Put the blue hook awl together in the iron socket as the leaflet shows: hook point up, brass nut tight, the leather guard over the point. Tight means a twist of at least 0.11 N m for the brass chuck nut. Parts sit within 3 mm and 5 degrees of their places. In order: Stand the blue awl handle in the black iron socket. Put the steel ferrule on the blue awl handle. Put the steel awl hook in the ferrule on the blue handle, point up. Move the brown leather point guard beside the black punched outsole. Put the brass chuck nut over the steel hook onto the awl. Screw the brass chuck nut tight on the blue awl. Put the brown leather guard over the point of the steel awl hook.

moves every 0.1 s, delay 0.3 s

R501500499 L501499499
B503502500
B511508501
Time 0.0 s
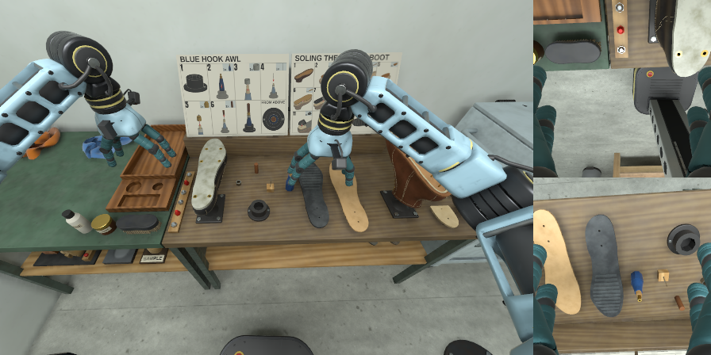C548 R530588331500600500400500502112t519434631i519566631m481566631r481434631e589564294 L423584343500600500600500498112t519566631i519434631m481434631r481566631e388557281

B522516503
B533523504
B541529505
R497500502 B547534505
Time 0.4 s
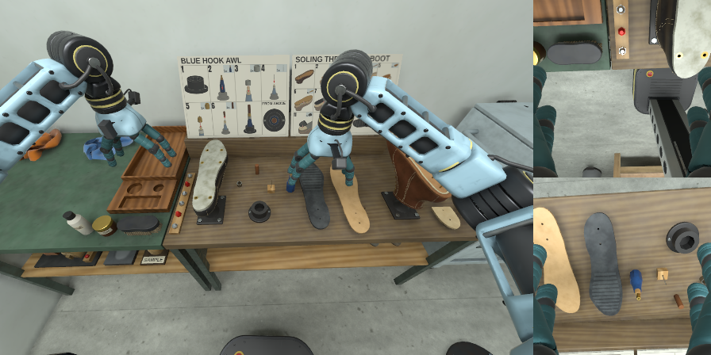C548 R530588332500600500400500502112t519434631i519566631m481566631r481434631e589564294 L423583344500600500600500498112t519566631i519434631m481434631r481566631e388557282

B550536506
B550536506
B547534506
B542530505
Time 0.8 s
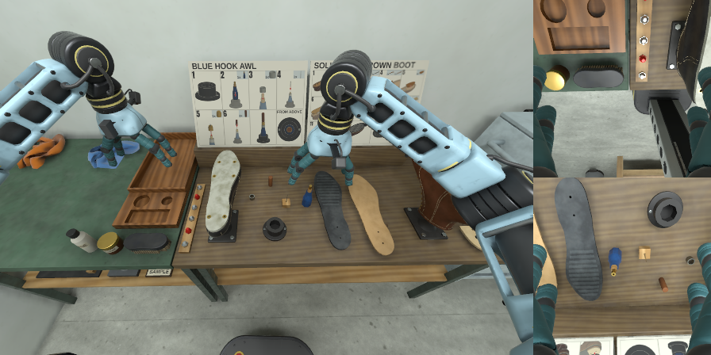C548 R530588332500600499400500502112t519434631i519566631m481566631r481434631e591564291 L423584343500600499600500498112t519566631i519434631m481434631r481566631e390557278

B534524504
B524517503
B513509501
hold
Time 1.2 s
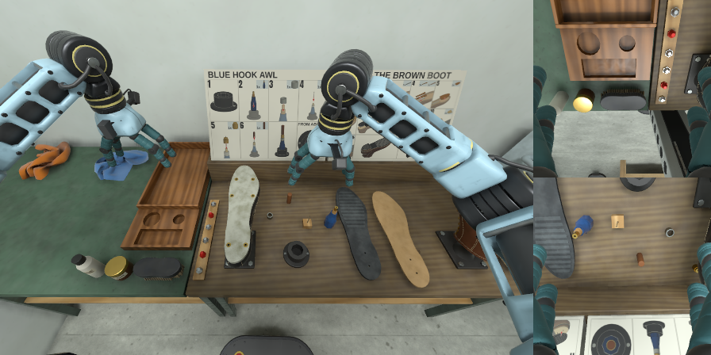C548 R530588331501600499400501502112t519434631i519566631m481566631r481434631e591564291 L423584343500600499600500498112t519566631i519434631m481434631r481566631e390557278

hold
hold
hold
hold
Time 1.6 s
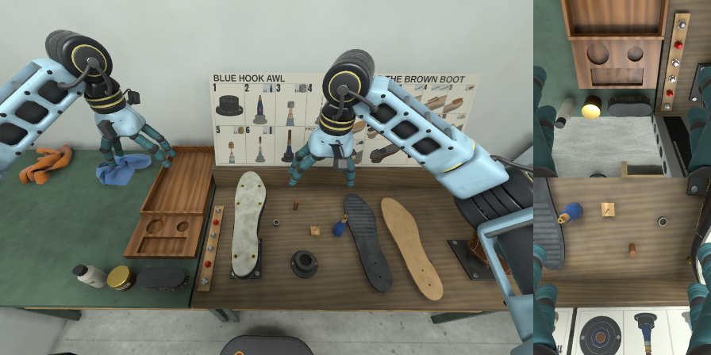C548 R531588331500600500400500502112t519434631i519566631m481566631r481434631e590564293 L424584342500600500600500498112t519566631i519434631m481434631r481566631e388557280

hold
hold
hold
hold
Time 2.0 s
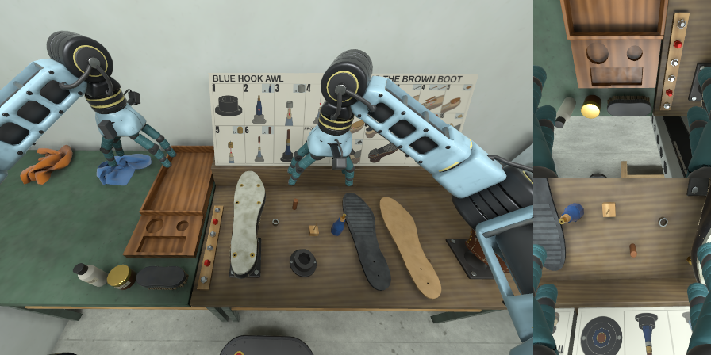C548 R530588332500600500400500502112t519434631i519566631m481566631r481434631e589564293 L423584343500600499600500498112t519566631i519434631m481434631r481566631e388557281

hold
hold
hold
hold
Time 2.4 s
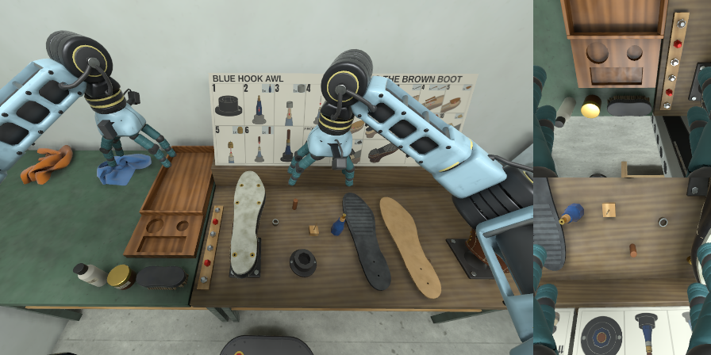C548 R530588332500600500400500502112t519434631i519566631m481566631r481434631e589564294 L423584343500600500600500498112t519566631i519434631m481434631r481566631e388557281

hold
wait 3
R507510500500496500500t500507500i500493500m500493500r500507500e509496496
R514522500500491500500t500512500i500488500m500488500r500512500e518494491
R524539501500485500500t500511500e529492484
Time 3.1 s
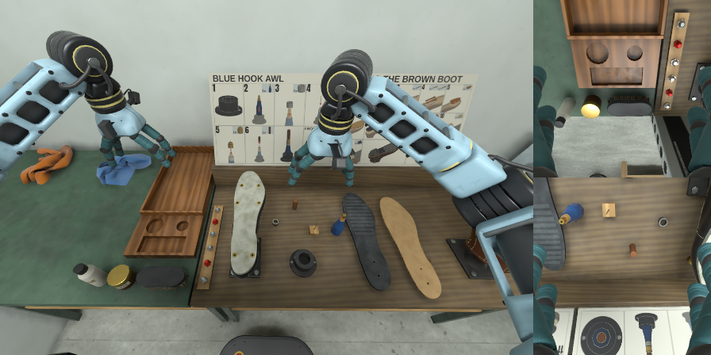C548 R530588332500600500400500502112t519434631i519566631m481566631r481434631e589564294 L423584343500600500600500498112t519566631i519434631m481434631r481566631e388557281

R530550502500481500500t500511499i500489499m500489499r500511499e530497481
R535557503500479501500t500511500i500489500m500489500r500511500e529506478
R536559503500478501500t500511495i500489497m500489497r500511497e525512478
R536559503501478501500t500513488i500488490m500488490r500512490
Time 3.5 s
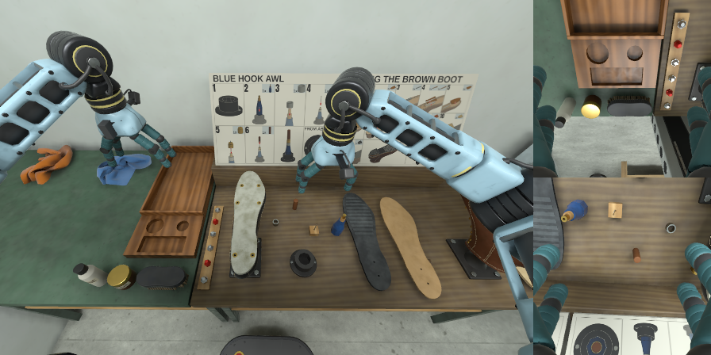C548 R535597332501600500400501491093t519446631i519555631m481555631r481445631e594562291 L423584343500600500600500498112t519566631i519434631m481434631r481566631e388557281

R534556502501479500500t500517482i500486485m500486485r500514485
R528547501501482500500t500514484i500484483m500484483r500516483
R521535500501487500500t500510489i500487487m500487487r500513487
R512520500501492500500t500507494i500490490m500490490r500510490
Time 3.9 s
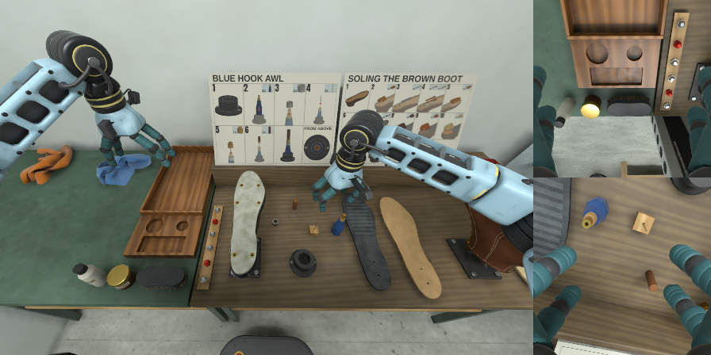C548 R547617334500600499406499465064t519461624i519541627m481541627r481459627e603565284 L423584343500600500600500498112t519566631i519434631m481434631r481566631e388557281

Rt500503497i500493494m500493494r500507494
Rt500503499i500498498m500498498r500502498
Rt500501500
Rt500503499i500497499m500497499r500503499
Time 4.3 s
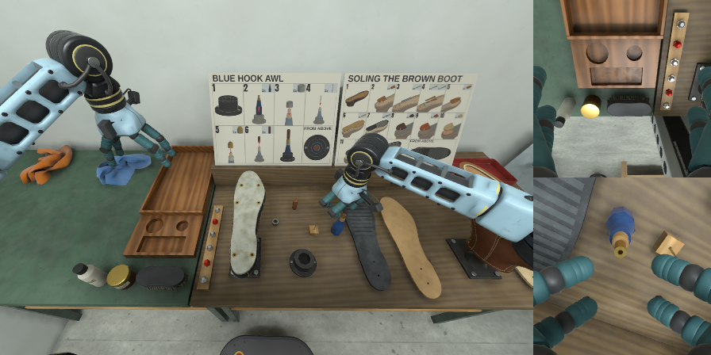C548 R554629334499600500413499451035t519475610i519526611m481526611r481474611e607568279 L423584343500600500600500498112t519566631i519434631m481434631r481566631e388557281

Rt500501500i500500499m500500499r500500499
Rt500502499i500497498m500497498r500503498
Rt500499501i500499500m500499500r500501500
R500498498t500499500i500499500m500499500r500501500
Ri500500501m500500501r500500501
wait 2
R500500499
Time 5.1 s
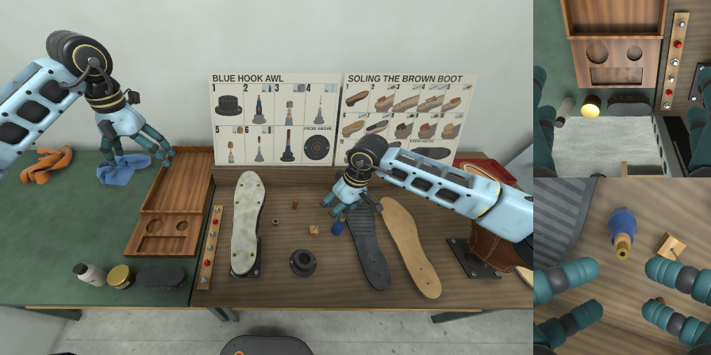C548 R554628334500600500413500451029t519477609i519522609m481522609r481478609e607568279 L423584343500600500600500498112t519566631i519434631m481434631r481566631e388557281

hold
R500504499
R500510498
R501516498
R501519498
R501519499
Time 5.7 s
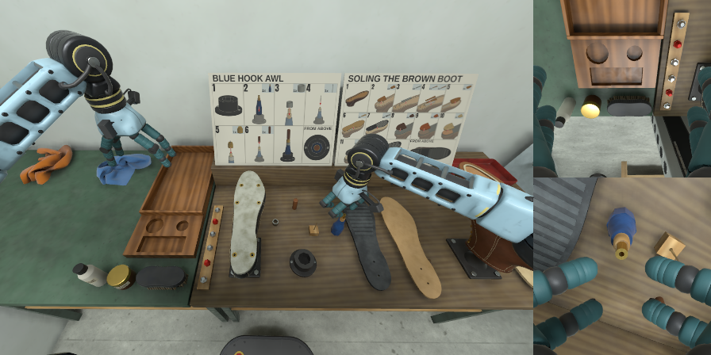C548 R554629334500600500413500451030t519477609i519523609m481523609r481477609e607569279 L423584343500600500600500498112t519566631i519434631m481434631r481566631e388557281

R500518499
R500514499
R500508499
hold
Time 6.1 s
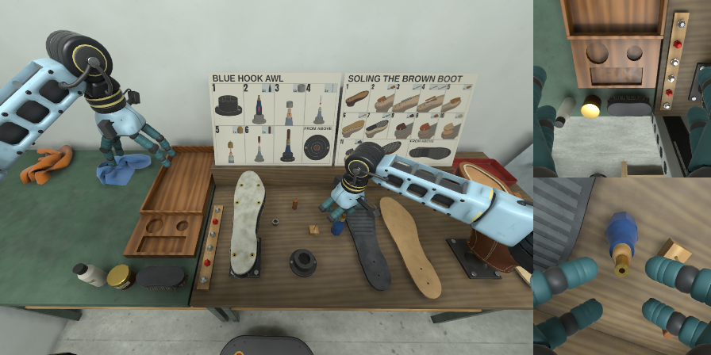C548 R554635334500600500413500451030t519477609i519523609m481523609r481477609e606571278 L423584343500600500600500498112t519566631i519434631m481434631r481566631e388557281

hold
hold
Rt500506501i500494500m500494500r500506500
Rt500505500i500497499m500497499r500503499
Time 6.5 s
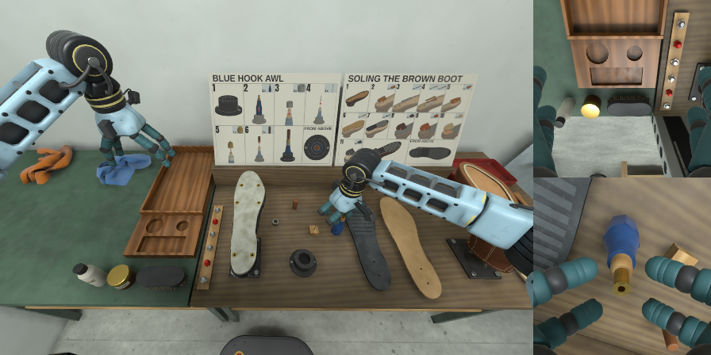C548 R554638334500600500413500451030t519477609i519523609m481523609r481477609e606572278 L423584343500600500600500498112t519566631i519434631m481434631r481566631e388557281

Rt500503498i500494497m500494497r500506497
Rt500505500i500495500m500495500r500505500
hold
Rt500504501i500496501m500496501r500504501
Rt500503500
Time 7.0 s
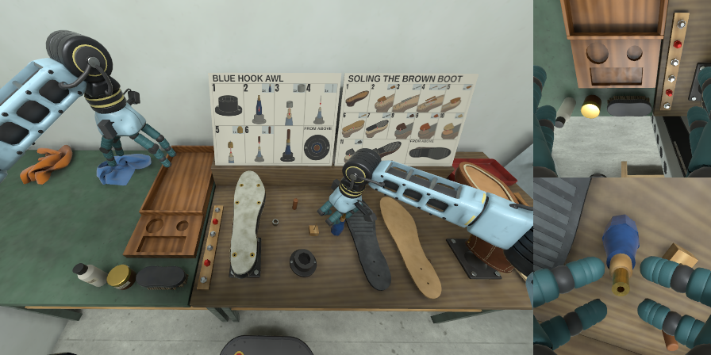C548 R554638334500600500413500451021t519481608i519518608m481518608r481482608e606572278 L423584343500600500600500498112t519566631i519434631m481434631r481566631e388557281

Rt500503498i500495497m500495497r500505497
Rt500506496i500491494m500492494r500508494
Rt500507495i500489492m500490493r500510493
R500498499i500491494
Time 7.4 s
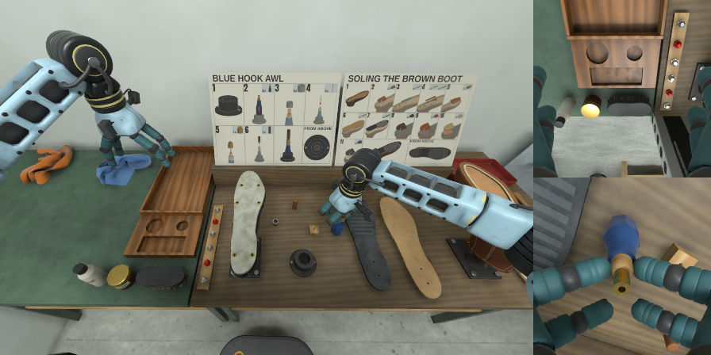C548 R554638334500600500413500451013t519486609i519514609m481514609r481486609e606572278 L423584343500600500600500498112t519566631i519434631m481434631r481566631e388557281

R500491499i500491494m500496498r500504498
R498483497t500506497i500491495m500498500r500502500
R489480490500497500500i500492496m500499501r500501501
R479480481500494500500t500505498i500493496m500500501r500500501
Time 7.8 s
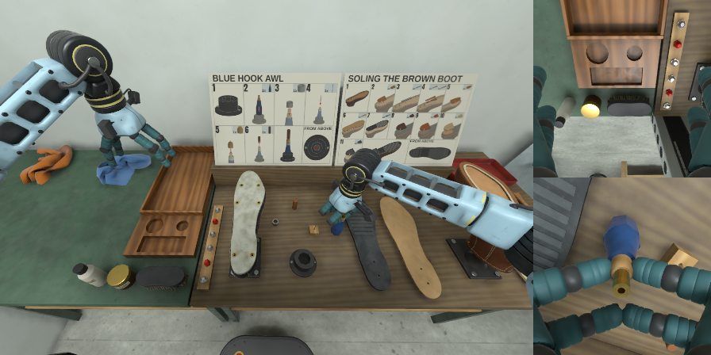C548 R554638334500600500413500451009t519487608i519512608m481506604r481494604e606572278 L423584343500600500600500498112t519566631i519434631m481434631r481566631e388557281

R470483474500488500500t500504498
R466485470500483500500i500494497m500501501r500499501
R462486467499480500500t500503498i500495497m500502501r500498501
R459485465499478500500t500502499i500496498
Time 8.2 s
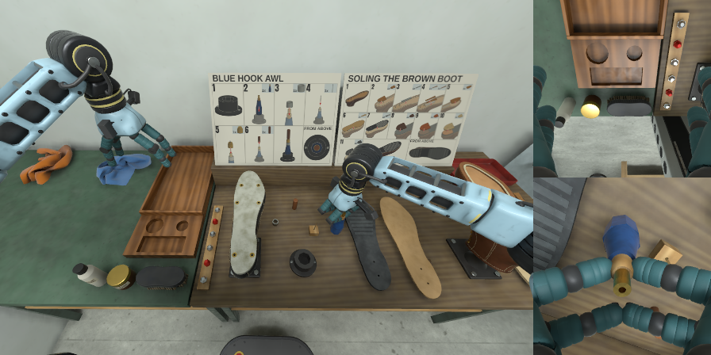C548 R550633331500600500414500449009t519487609i519513609m481507605r481493605e606571278 L423584343500600500600500498112t519566631i519434631m481434631r481566631e388557281

R459486465499478500500m500502501r500498501
R461487466500478500500i500497498
R463489468500481500500i500496498
R467492471500485500500
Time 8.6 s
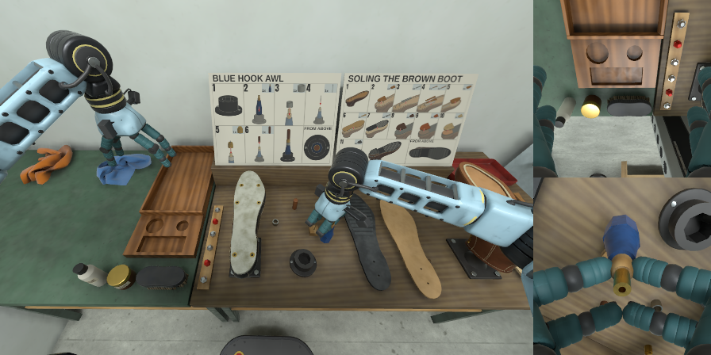C548 R538628321500600500427500432009t519487609i519513609m481508606r481492606e604571281 L423584343500600500600500498112t519566631i519434631m481434631r481566631e388557281

R476501479499491500500
R486509487
R494510494
hold
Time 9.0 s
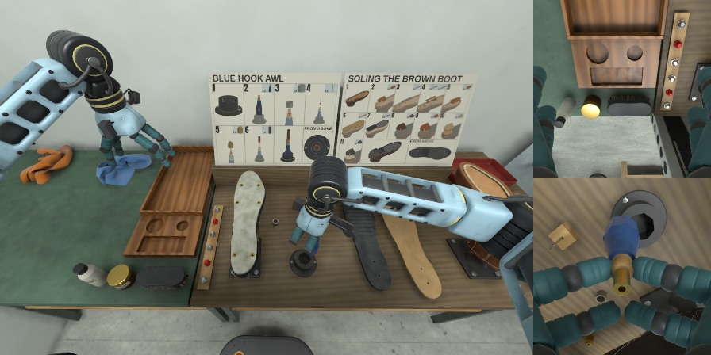C548 R525624310500600501445501417010t519487609i519513609m481509607r481491607e598572286 L423584343500600500600500498112t519566631i519434631m481434631r481566631e388557281

R501501498
hold
hold
hold
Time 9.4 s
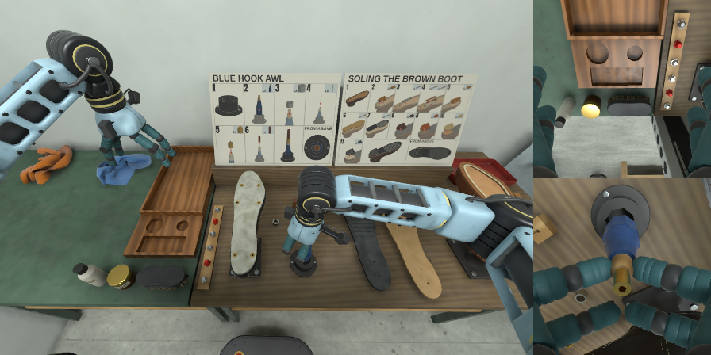C548 R521626307500600500448500415010t519487609i519513609m481509607r481491607e595573287 L423584343500600500600500498112t519566631i519434631m481434631r481566631e388557281

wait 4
R502503499
R503506499500499501500
R504509499
R503509499
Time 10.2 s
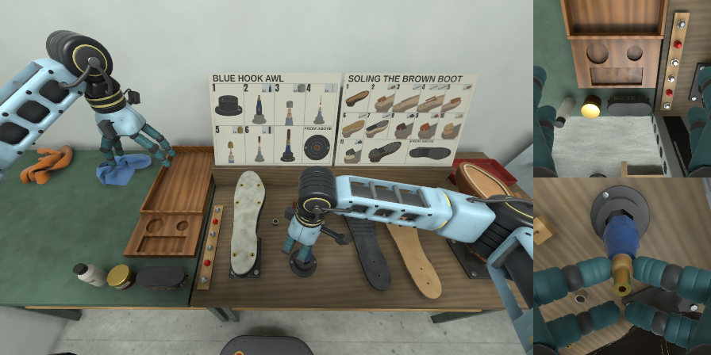C548 R521627307500600500448500415010t519487609i519513609m481509607r481491607e595573287 L423584343500600500600500498112t519566631i519434631m481434631r481566631e388557281

R502510499
R501511499
R500512499
R500512500
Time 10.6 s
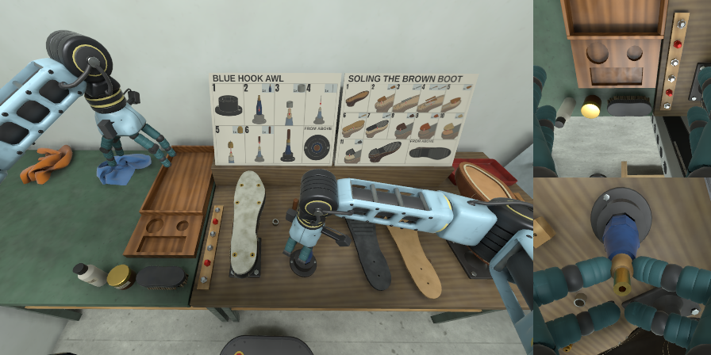C548 R522630307499600500449499414010t519487609i519513609m481509607r481491607e596575286 L423584343500600500600500498112t519566631i519434631m481434631r481566631e388557281

R500513499e499501500
R501512499
R501508499
hold
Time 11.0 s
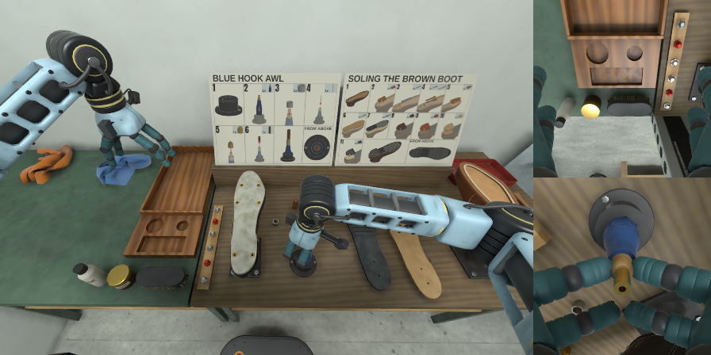C548 R522633307499600500449499414010t519487609i519513609m481509607r481491607e596576286 L423584343500600500600500498112t519566631i519434631m481434631r481566631e388557281

hold
hold
Rt500501499i500498498
Rt500501500i500501500
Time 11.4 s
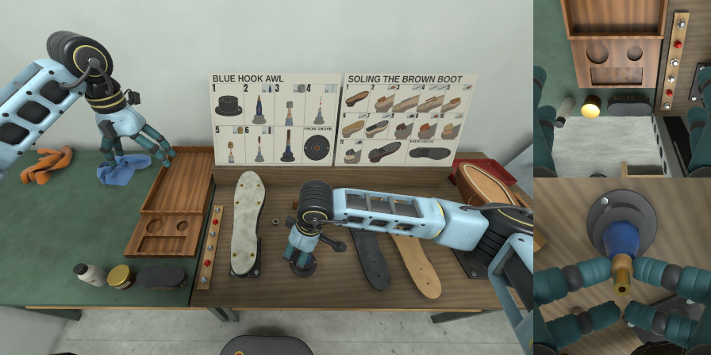C548 R522637307499600500449499414011t519487609i519514609m481509607r481491607e596576286 L423584343500600500600500498112t519566631i519434631m481434631r481566631e388557281

Rt500498500i500502500m500502500r500498500
Rt500496500i500504500m500505500r500495500
Rt500489500i500510500m500512501r500488501
Rt500490500
Rt500494500i500506500m500509502r500491502
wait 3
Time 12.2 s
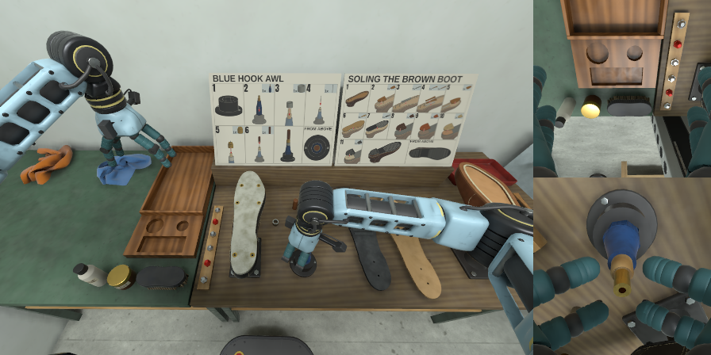C548 R522637307499600500449499414029t519477609i519522609m481519608r481481608e596576286 L423584343500600500600500498112t519566631i519434631m481434631r481566631e388557281

R500495499
R500486499m500501500r500499500
R498477503
R495471511500498501500
R492475518501494504500
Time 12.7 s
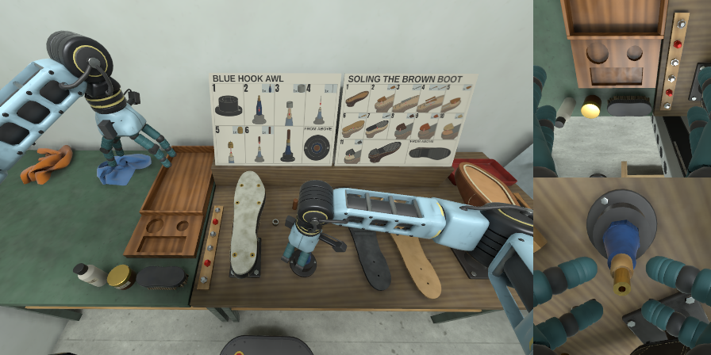C548 R522635307499600500449499414031t519476609i519523609m481522609r481478609e596576286 L423584343500600500600500498112t519566631i519434631m481434631r481566631e388557281

R491485520502489509500
R491496521503485513500
R492503521503482515500
R491506523504481515500
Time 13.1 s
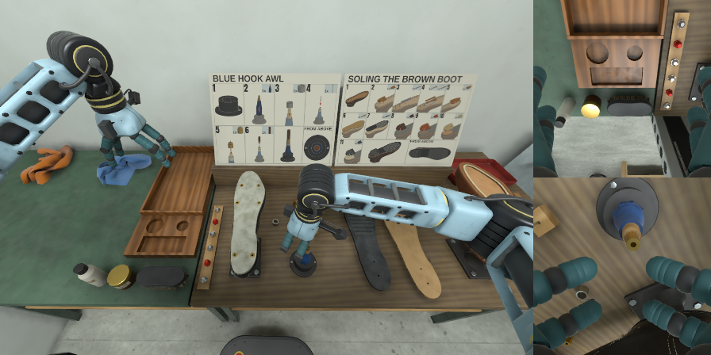C548 R520627311497600500452499412031t519476609i519523609m481523609r481477609e595573288 L423584343500600500600500498112t519566631i519434631m481434631r481566631e388557281

R490509526504481515500
R489510527504482515500
R489511528504482516500
R490511526505482516500
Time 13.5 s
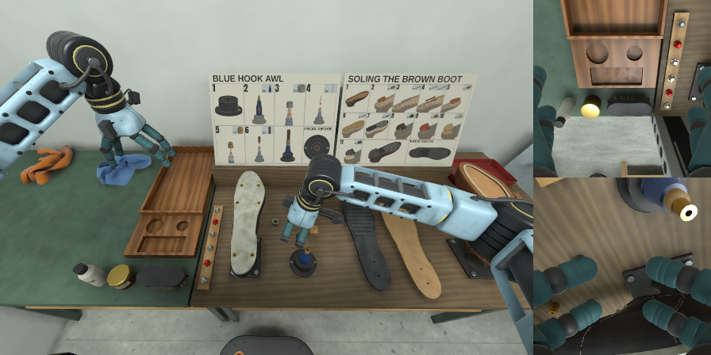C548 R516629320478598500475495403031t519476609i519523609m481523609r481477609e596574286 L423584343500600500600500498112t519566631i519434631m481434631r481566631e388557281

R491511523505482516500
R490512523504483515500
R489516525504485513500
R489521523503489509500
